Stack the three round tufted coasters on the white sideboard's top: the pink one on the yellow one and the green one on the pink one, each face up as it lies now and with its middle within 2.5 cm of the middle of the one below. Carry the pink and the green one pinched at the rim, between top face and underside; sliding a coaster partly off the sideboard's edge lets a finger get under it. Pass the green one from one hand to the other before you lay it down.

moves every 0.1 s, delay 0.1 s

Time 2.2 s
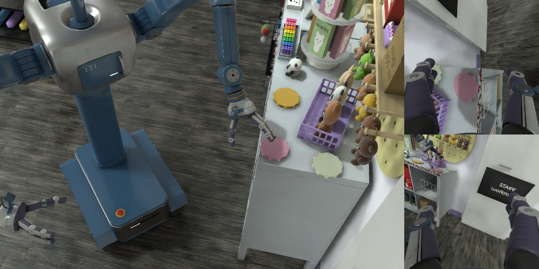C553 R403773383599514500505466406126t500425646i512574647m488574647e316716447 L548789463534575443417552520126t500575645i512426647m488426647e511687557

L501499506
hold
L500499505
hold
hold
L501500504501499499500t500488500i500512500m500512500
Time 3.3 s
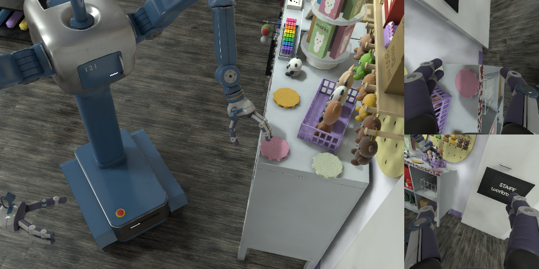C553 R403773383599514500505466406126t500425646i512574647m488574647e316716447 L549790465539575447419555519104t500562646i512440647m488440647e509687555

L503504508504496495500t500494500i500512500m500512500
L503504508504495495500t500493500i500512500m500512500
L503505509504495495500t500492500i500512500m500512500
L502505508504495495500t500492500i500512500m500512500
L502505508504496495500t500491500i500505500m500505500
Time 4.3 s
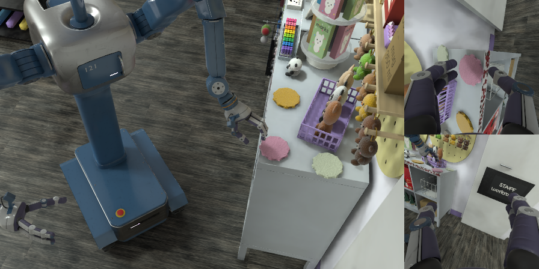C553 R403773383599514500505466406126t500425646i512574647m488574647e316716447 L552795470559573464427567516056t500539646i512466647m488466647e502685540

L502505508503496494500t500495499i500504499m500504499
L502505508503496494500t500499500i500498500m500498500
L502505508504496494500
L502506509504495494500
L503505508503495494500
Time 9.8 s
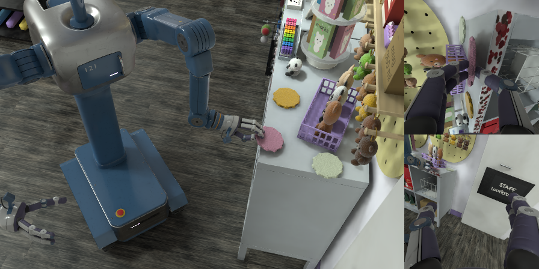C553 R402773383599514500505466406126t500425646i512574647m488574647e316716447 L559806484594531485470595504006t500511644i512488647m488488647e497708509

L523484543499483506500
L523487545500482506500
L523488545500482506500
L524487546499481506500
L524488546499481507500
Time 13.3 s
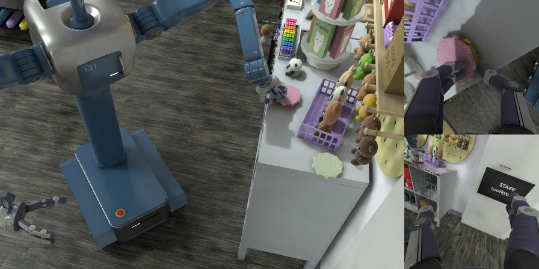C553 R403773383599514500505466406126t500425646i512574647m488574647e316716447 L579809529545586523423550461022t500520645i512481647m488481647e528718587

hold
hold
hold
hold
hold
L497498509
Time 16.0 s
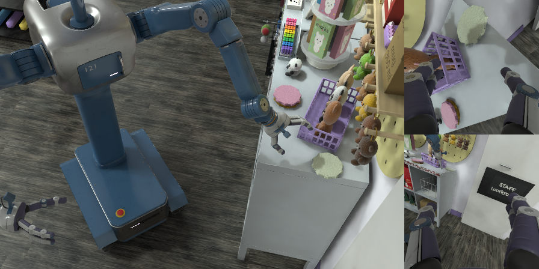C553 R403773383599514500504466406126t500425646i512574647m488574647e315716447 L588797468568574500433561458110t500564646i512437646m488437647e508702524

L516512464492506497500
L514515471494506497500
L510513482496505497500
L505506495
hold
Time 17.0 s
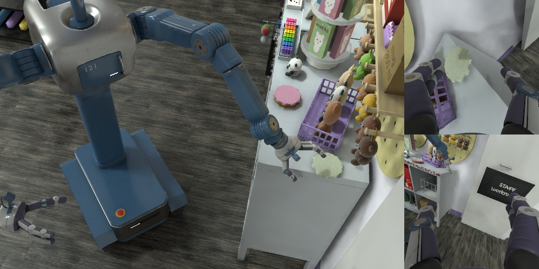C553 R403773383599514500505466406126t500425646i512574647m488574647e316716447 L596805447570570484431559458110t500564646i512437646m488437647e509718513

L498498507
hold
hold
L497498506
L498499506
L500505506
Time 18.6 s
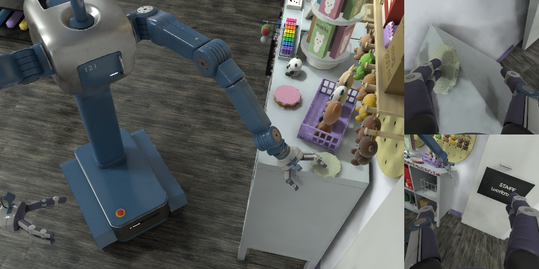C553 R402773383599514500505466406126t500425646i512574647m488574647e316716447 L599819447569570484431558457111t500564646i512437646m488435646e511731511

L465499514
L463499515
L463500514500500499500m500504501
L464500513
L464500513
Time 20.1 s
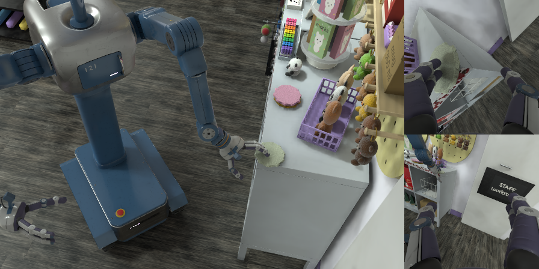C553 R402773383599514500505466406126t500425646i512574647m488574647e316716447 L551819458571569484432559457110t500564646i512437646m488436646e488706504

L497496505501500499500t500496501i500504501m500504501
L499496505502500497500t500494501i500506501m500505501
L500497506504500496500
L500499508505500495500t500495500i500504500m500504500
L500500508505500495500t500500499i500502499m500502499
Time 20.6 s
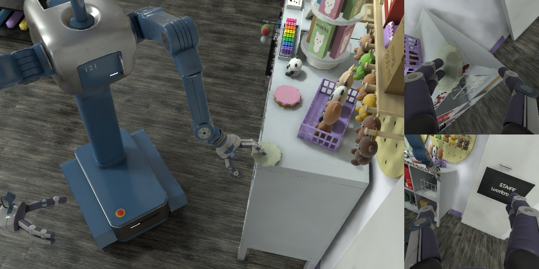C553 R403773383599514500505466406126t500425646i512574647m488574647e316716447 L549818459573567486434563459100t500559647i512442647m488441648e485705503

L500501508505500495500t500495499i500503499m500507499
L501500507505500494500t500497499i500503499m500503499
L500500507505500494500t500493499i500505500m500504500
L500499508505500495500t500494499i500505500m500505500
L500499508505500495500t500493500i500506500
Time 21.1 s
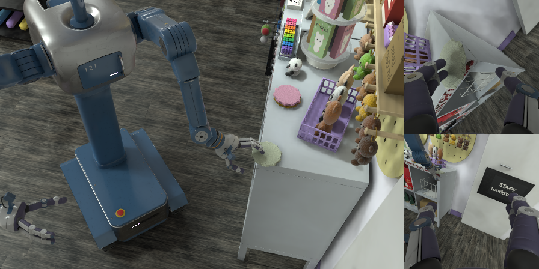C553 R403773383599514500505466406126t500425646i512574647m488574647e316716447 L550818462579561491440572465089t500553646i512447646m488447647e483708501

L500499507505500494500t500494500i500505500m500505500
L500499507505500494500t500495500i500505500m500505500
L499499507505500495500t500495500i500505500m500505500
L499499507505500495500t500494500i500505500m500505500
L500499507505500494500t500494500i500505500m500505500
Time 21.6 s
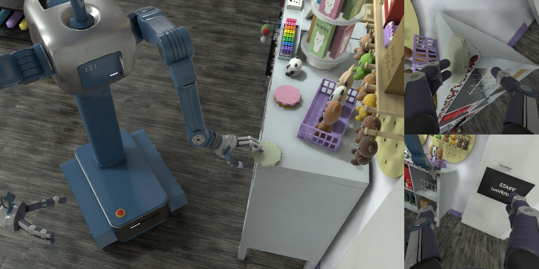C553 R403773383599514500505466406126t500425646i512574647m488574647e316716447 L550818465584554497447580472073t500544645i512454646m488454647e481710499

L500498506505500494500t500496500i500505500m500510500
L500498506505500495500t500496500i500505500m500505500
L499498506505500495500t500495500i500510500m500505500
L500498506505500494500i500505500m500505500
L500498505505500494500t500495500i500509500
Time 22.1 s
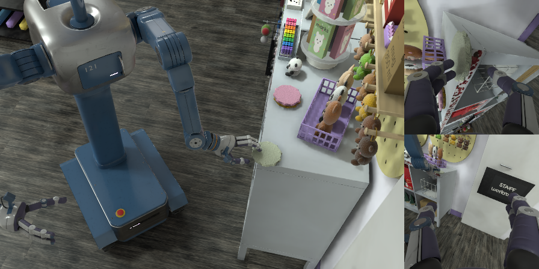C553 R403773383599514500505466406126t500425646i512574647m488574647e316716447 L551817468589546501455587480058t500537645i512462646m488462647e480714497

L501498504505500495500t500495500i500505500m500505500
L501498503505500495500t500495500i500505500m500505500
L501497503505500494500t500495500i500505500m500505500
L501498503505500494500t500495500i500505500m500510500
L501498503505500495500t500495500i500505500m500505500
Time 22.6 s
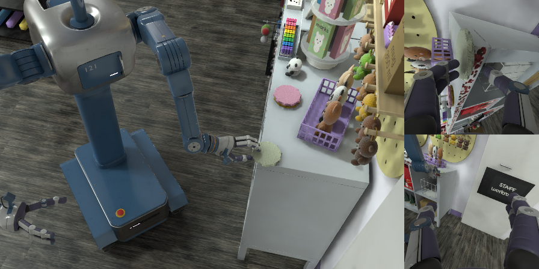C553 R403773383599514500505466406126t500425646i512574647m488574647e316716447 L552816469593537505464593488043t500530645i512470647m488470647e480718495

L501497502505500495500t500495500i500505500m500505500
L500497503505500495500t500496500i500505500m500504500
L500498503504500496500t500497499i500502499m500504499
Lt500498500i500502500m500502500
Lt500496499i500503499m500503499
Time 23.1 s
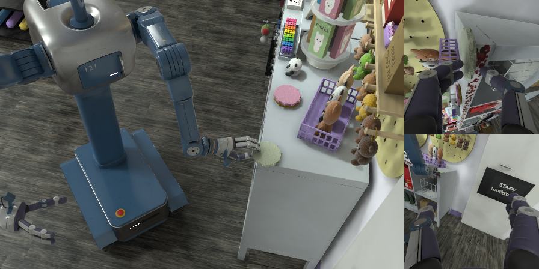C553 R403773383599514500505466406126t500425646i512574647m488574647e316716447 L553815470596528508472596497029t500524645i512477646m488478647e480722494

Lt500501500i500499500m500499500
Lt500501500i500500501m500500501
Lt500501501i500500501m500499501
hold
L498499501
hold
L498499501
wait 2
R496501505499499500500t500511500i500488500m500488500 Lt500494500i500505500m500506500
R497504508498498500500t500512500
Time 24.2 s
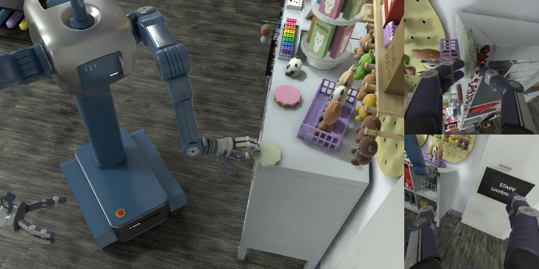C553 R403773383599514500505466406126t500425646i512574647m488574647e316716447 L553815470596528508472596497027t500522646i512479647m488478647e480722494

R499507512497496499500t500511499i500489499m500489499 L500498502t500494500i500506500m500506500
R500510515496494498500t500508499i500490499m500490499 L500497502500500499500t500494500i500506500m500506500
R501512517495493498500t500506500i500489500m500489500 L500498502t500494500i500506500m500506500
R501512517495493498500t500506500i500488500m500488500 L500499501t500494500i500506500m500506500
R501513517495493498500t500506500i500488500m500488500 L500498501t500497499i500502499m500503499
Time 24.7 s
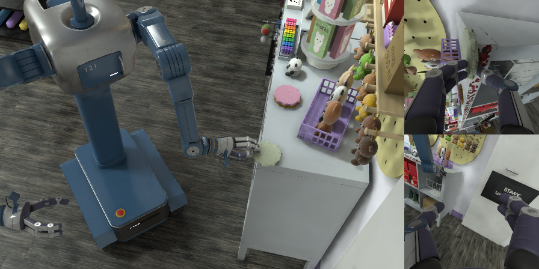C553 R404778388599512507512460409098t500441645i512556646m488556646e320717444 L553814470596527508473596497012t500514646i512486647m488486647e480722494

R501513516495493498500t500507500i500488500m500488500 L499496501500501500500t500493496i500505497m500506497
R502512516495493497500t500508500i500488500m500488500 L497492502500502500500t500489494i500508496m500509495
R502512517495492497500t500509500i500488500m500488500 L496487501501504499500t500488494i500509496m500510495
R501512516495493497500t500509500i500488500m500488500 L493487500501508498500i500510496m500510496
R502513516494493498500t500509500i500488500m500488500 L489490499501513496500t500490496
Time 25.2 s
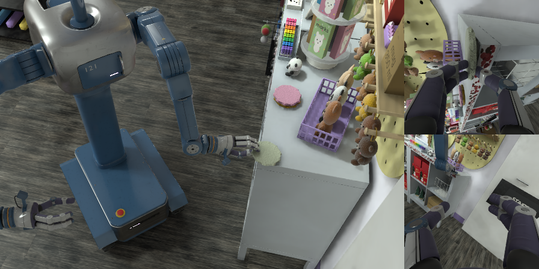C553 R407785396598508520521451416070t500451646i512538647m488538647e328719439 L553812470596526506474596499007t500511644i512487646m488488646e479719494

R502513516494493498500t500509500i500495500m500495500 L485493498502517496500t500491497
R502513516495493497500t500511500i500495500m500495500 L483495498502519496500
R502513516495493497500t500512500 L483497498502519497500
R503513516495493498500t500501500i500499500m500499500 L482498498502520498500
R503513516495493498500t500503499i500495499m500495499 L481499499502520498500
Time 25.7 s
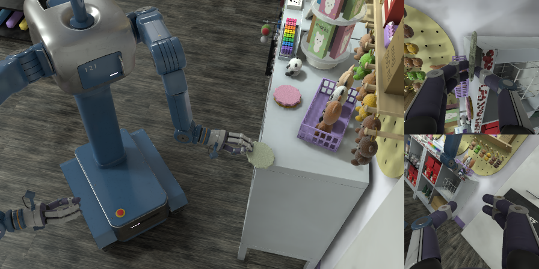C553 R409793403595505532529441424044t500466646i512527647m488527647e337723435 L546808467595521479481598508005t500511645i512489646m488489646e476716495

R503513515495493497500t500505500i500499500m500499500 L480500500502519498500
R503513515495492497500t500506499i500497499m500497499 L479501500502520499500
R503513516494492497500t500509498i500495499m500495499 L478502500502520500500
R503513516494493497500t500501500i500500501m500500501 L478504500502520500500
R503514516495493497500t500500501i500502501m500502501 L477505501501520500500
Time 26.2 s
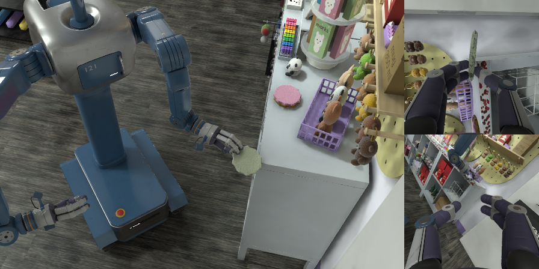C553 R412800411589504545535433435034t500473645i512524646m488524646e346729431 L536809465583520448487598518005t500511645i512489646m488489646e480715496

R504513515495493498500 L477506502501520501500
R504513515495493497500i500502500m500502500 L476509503501520502500
R504513515495493497500 L475511504500520502500
R503513515495493497500 L476512504500519502500
R504513515495493497500 L475514505500520503500
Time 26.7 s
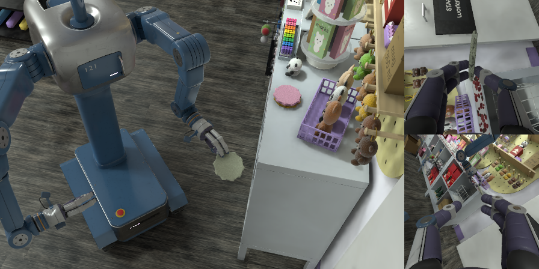C553 R414807418583503556539425446035t500473646i512525647m488525647e355735430 L523813465559523423492597523005t500511645i512489646m488489646e495719502

R504513515495493497500 L476515505500520503500t500490495i500507497m500507497
R504513515495493497500 L476516506499520502500
R504513515495493496500 L477517505499521501500
R503513514495493496500 L477516505499521501500
R503513515495493497500 L478516505500521501500
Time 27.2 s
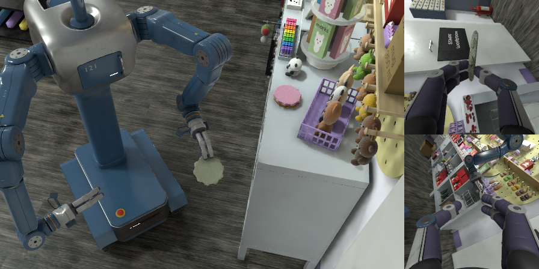C553 R417815426575503566540418459036t500473646i512526647m488526647e363741429 L510820466528524407496597524005t500511645i512489646m488489646e512729513

R504513515494493497500 L478516506500521501500
R504513516494493497500 L478516506499521500500
R504513516495492496500 L478516507499521500500
R504513514495493496500 L480515507499520500500
R504513515495493497500 L480514507499520500500
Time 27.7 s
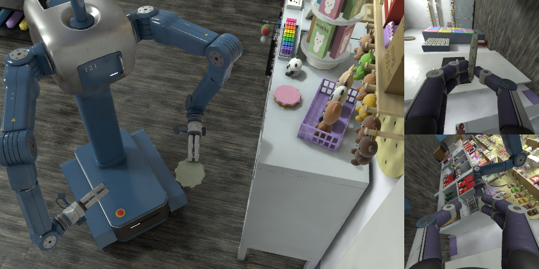C553 R420822433565505576539412472036t500473646i512526647m488526647e371747430 L498828468494523403503597523005t500511644i512489646m488489646e521737522

R504513515495493497500 L480514508500520500500
R504513515495493497500 L480513508500520501500
R504513515495493496500 L480513508500520501500
R504513515495492496500 L480512508500521501500
R504513516495492496500 L480512508500521500500
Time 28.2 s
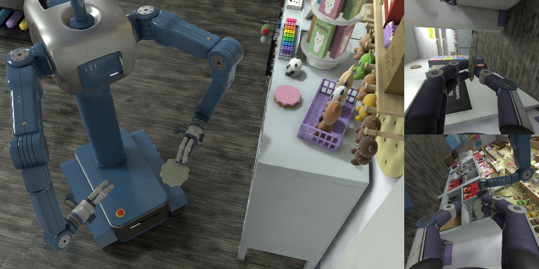C553 R422829440555508583536408484036t500473646i512526647m488526647e378752432 L487835472461521411509598519005t500511644i512489646m488489646e522743523

R505513515495493496500 L480511507500520500500
R504512515495493496500 L480511507500519501500
R504512515495493496500 L479511507500520500500
R504512515496493496500 L479512508500520500500
R505512515496493496500 L479512508500520499500
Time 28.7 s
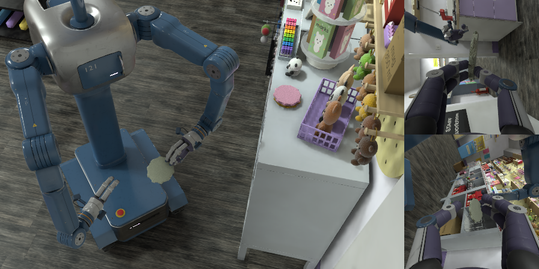C553 R425837447544511589530405497036t500473646i512526647m488526647e385758435 L476842475431520431515598514005t500511644i512489646m488489646e518748518

R504513516495493496500 L479512508500519499500
R504513516495493496500 L478511507500519499500
R504512516495493496500 L478511508500520499500
R505512516495493496500 L478512508500520499500
R505512515495493496500 L479512508500519499500
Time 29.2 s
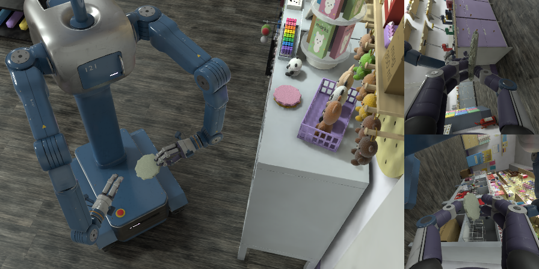C553 R427845454532515593522403508036t500473646i512526647m488526647e391763439 L464848479411521459520598508005t500511644i512489646m488489646e511754510

R504512516496492496500 L478512508500519499500
R504512516495492496500 L478512509500520499500
R504512516495493496500 L478512508500520499500
R504512516495493496500 L478511508500519500500
R504511516496493496500 L478510507501519500500
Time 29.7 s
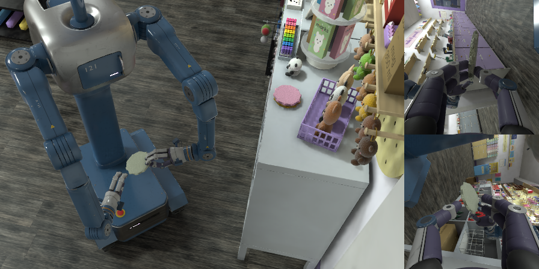C553 R430852461520521596513403518036t500473646i512526647m488526647e396768443 L453855484403523492523597500005t500511644i512489646m488489646e500761502

R504511517496493496500 L478509507501519499500
R504510516496494496500 L480508507500518499500
R503507513496494496500 L483506506500515500500
R501503509 L489504504500509500500
L495500502
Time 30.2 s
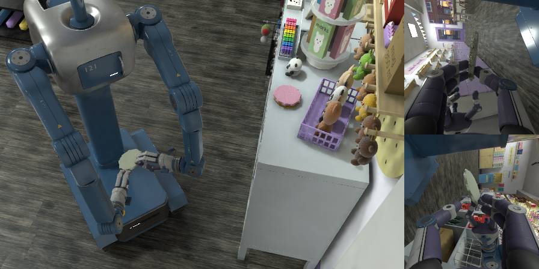C553 R433859467510526596504404526036t500473646i512526647m488526647e401772447 L444860487406523524522597494005t500511644i512489646m488489646e488768497

hold
hold
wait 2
R498497504
hold
hold
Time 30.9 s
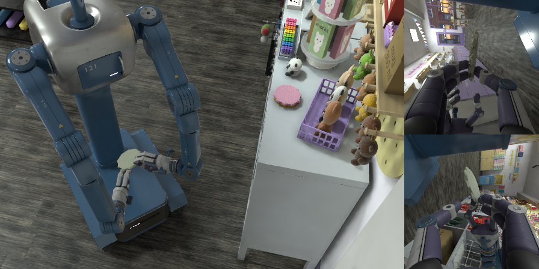C553 R433859468509527596503404527036t500473646i512526647m488526647e401772448 L443861487406523526522597493005t500511644i512489646m488489646e487769497

R498497503
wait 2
L499499502
R499500503 L499501502
R499504503e495526506 L499505502e499520505
R498507504e496529505 L499509501e499524504
R499510503e496532505 L499512501e499527504
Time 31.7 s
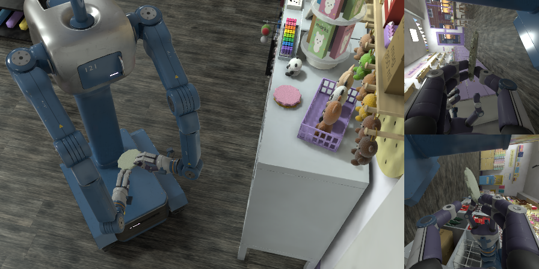C553 R432860468509527596503404527036t500473646i512526647m488526647e401773448 L443862488406523526522597493005t500511644i512489646m488489646e487770497

R499513503e495536506 L499514501e499529504
R499517503e495540506 L498518502e499533504
R498520503e495543506 L498521501e499536504
R498523503e494547507 L499524501e498539505
R498525503e493550509 L499526501e498542507
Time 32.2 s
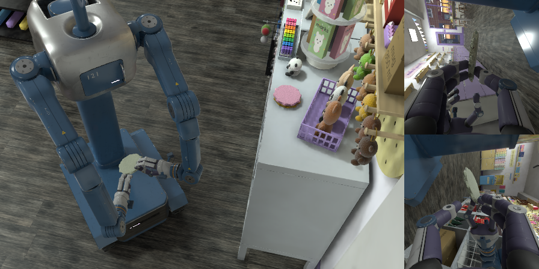C553 R433870468509527596503404527036t500473646i512526647m488526647e401782448 L443871488406523526522597493005t500511644i512489646m488489646e487779497

R499524503e493549509 L499525502e498541507
R499522503e494546508 L499523502e498538506
R499519503e495541506 L499520501e499535505
R498520503e495542506 L499521501e499536505
R498520503e495542506 L499522501e499536505
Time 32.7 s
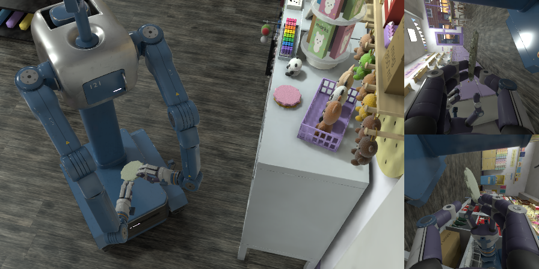C553 R433883468509527596503404527036t500473646i512526647m488526647e401796448 L443884488406523526522597493005t500511644i512489646m488489646e487793498

R498520503e495543507 L499522502e499537505
R499520503e495543507 L499521502e498536505
R499520503e494543507 L499521501e498536505
R498519503e495541506 L498520501e498535504
R498520503e495541506 L498521501e498536505
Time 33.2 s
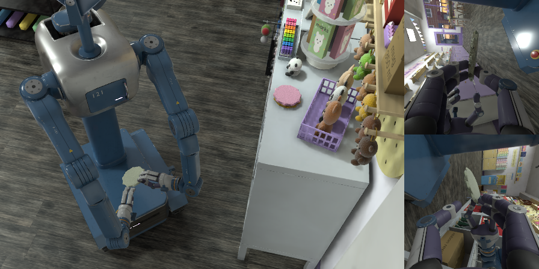C553 R433895468509527596503404527036t500473646i512526647m488526647e400809448 L443897487406523526522597493005t500511644i512489646m488489646e487805498

R499519503e495540506 L499520501e499534504
R499520503e495542507 L499522502e499536505
R499520503e495542507 L499522502e499537505
R498520503e495541506 L499521501e499536505
R498520503e495541506 L499521501e499536505
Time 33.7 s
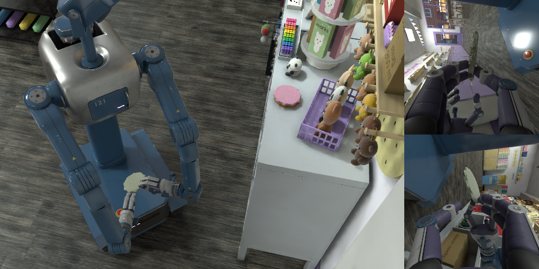C553 R433907468509527596503404527036t500473646i512526647m488526647e400821448 L443909488406523526522597493005t500511644i512489646m488489646e487817498

R498520503e495541506 L499521502e499535504
R499520503e495541507 L499521502e499536505
R499519503e495540506 L499520501e499535504
R498520503e495541506 L499521501e498536505
R498521502e495542507 L499522501e498536505
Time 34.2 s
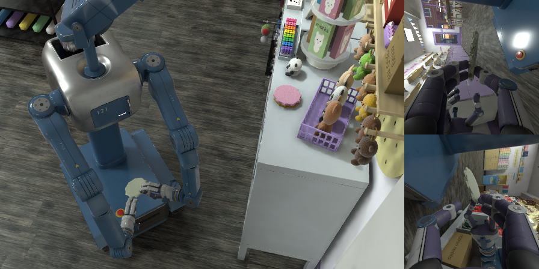C553 R433919468509527596503404527036t500473646i512526647m488526647e400833448 L443920488406523526522597493005t500511644i512489646m488489646e487829498

R498520502e495540506 L499521502e499535504
R499520503e495540506 L499522502e499536505
R499521503e495541507 L499522501e498536505
R499520503e495541507 L499521501t500491497i500508497m500509497e498535505
R499519502e495539506 L499520501e498534504
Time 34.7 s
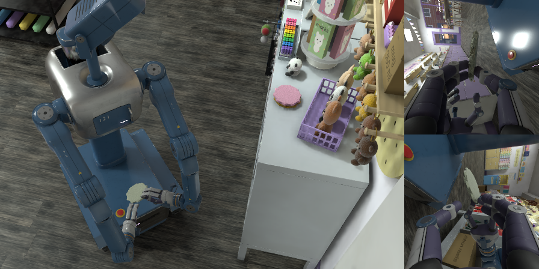C553 R432931468509527596503404527036t500473646i512526647m488526647e400845449 L443933488406523526522597493005t500511644i512489646m488489646e487841498

R498520503e495540506 L499521501e498535504
R498519503e496538505 L499520501e499534504
R499519502e496539506 L499521501e499534504
R499520502e496540506 L499522502e499535504
R499522503e495541506 L499523502e498536505
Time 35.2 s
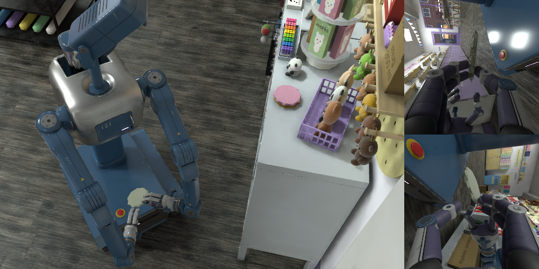C553 R432942468509527596503404527036t500473646i512526647m488526647e400857448 L443944487406523526522597493005t500511645i512489646m488489646e487853498

R499520503e496539506 L499521501e499534504
R499519503e496537505 L499520501e499533504
R498517502e497535504 L499519501e499532503
R498515502e498531502 L499516501e500528502
R498512502e497528503 L499512501e499524502
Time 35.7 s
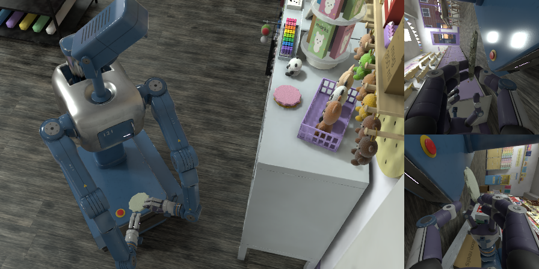C553 R433954468509527596503404527036t500473646i512526647m488526647e401868448 L443956488406523526522597493005t500511645i512489646m488489646e487864498

R499509503e496526505 L500509501e499522503
R499505502e495523507 L499506501
hold
hold
hold
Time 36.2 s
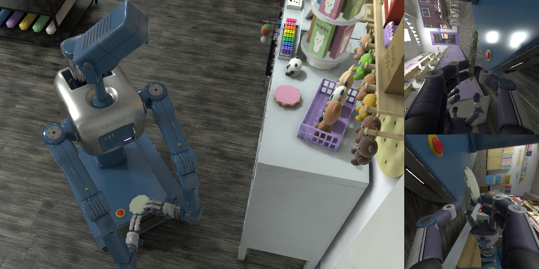C553 R432959468509527596503404527036t500473646i512526647m488526647e401873448 L443960487406523526522597493005t500511645i512489646m488489646e487869497

hold
R499501502e496519505 L500502501e499515504
R499508502e496526505 L500509501e499522504
R499517502e496535505 L499518501e499531504
R499524502e495543506 L499525501e498538505
R499527502e494546508 L499527501e498541506
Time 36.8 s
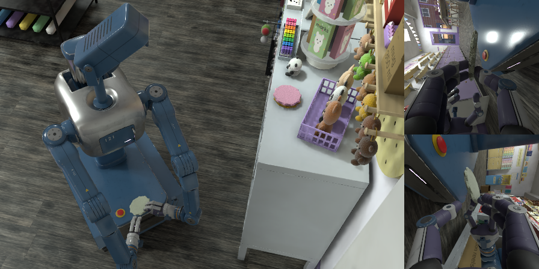C553 R432963468509527596503404527036t500473646i512526647m488526647e401877448 L443965488406523526522597493005t500511645i512489646m488489646e487873497

R499525503e495544507 L500525501e498539506
R499521503e496539506 L499522501e499535504
R499516502e498531503 L499517501e499529502
R499508502e498523503 L499509501
hold
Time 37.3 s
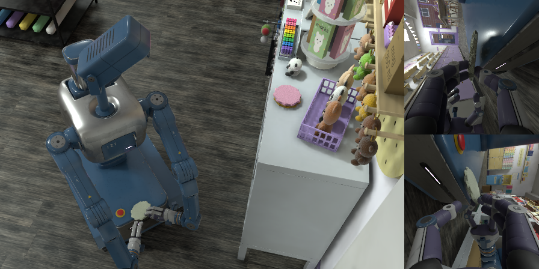C553 R432976468509527596503404527036t500473646i512526647m488526647e401890448 L443978488406523526522597493005t500511645i512489646m488489646e487886497

hold
hold
hold
L499502501
L498506501501500501500
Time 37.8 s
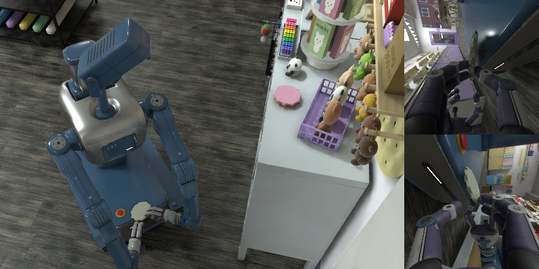C553 R433977468509527596503404527036t500473646i512526647m488526647e401891448 L443978487406523526522597493005t500511645i512489646m488489646e487887497

L497511501501500503500
L497513501501500504500
L497512501501500503500
L498510502t500489495i500506498m500507497
L498506502
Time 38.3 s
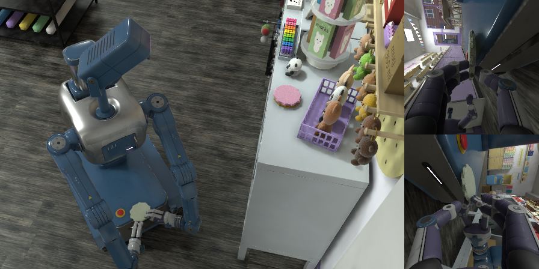C553 R433977468509527596503404527036t500473646i512526647m488526647e401891448 L442984487405518527517598495005t500512646i512489646m488490646e485897501

L499503502t500491496i500504499m500505498
Lt500497499i500502500m500502500
Lt500501500i500499500m500499500
Lt500503500i500497500m500497500
Lt500504499i500495500m500495500
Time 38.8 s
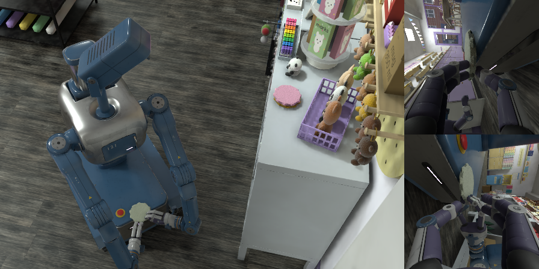C553 R433977468509527596503404527036t500473646i512526647m488526647e401891448 L442986488405518527517598495008t500514646i512489646m488489646e485900502

Lt500516499i500483500m500483500
Lt500514499
Lt500510500i500490501m500489501
Lt500502500m500496500
hold
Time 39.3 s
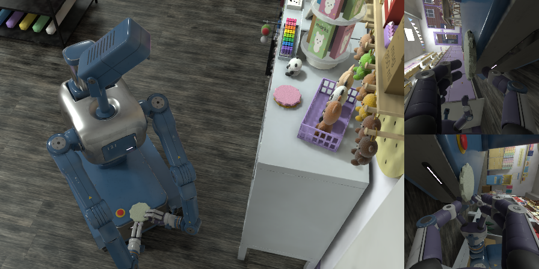C553 R433977468509527596503404527036t500473646i512526647m488526647e401891448 L442986488405518527517598495038t500528645i512473646m488474646e485900502

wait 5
L499498501
hold
L499498501
hold
hold
R498499503 L504497500
R499501505 L510497499
R499506510 L516496498500499501500
R500511516499500500500t500505500i500495500m500495500 L520495497500497501500
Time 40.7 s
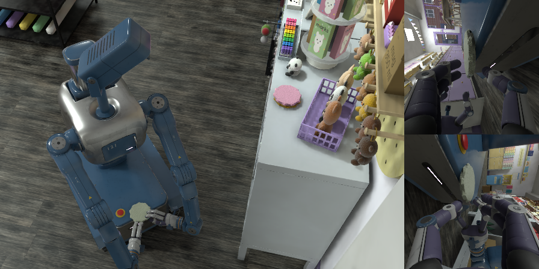C553 R433978469509527596503404527036t500473646i512526647m488526647e401891448 L444986487405518527517598495038t500528645i512473647m488473646e485900503

R499515521t500504499i500497499m500497499 L520492498500493501500
R500515523t500504500i500496500m500496500 L518489499501488501500
R500511523t500504499i500497499m500497499 L514487501501484501500
R501506521t500504500i500496500m500496500 L513486503501482501500
R501501518t500504500i500496500m500496500 L512485504500481501500
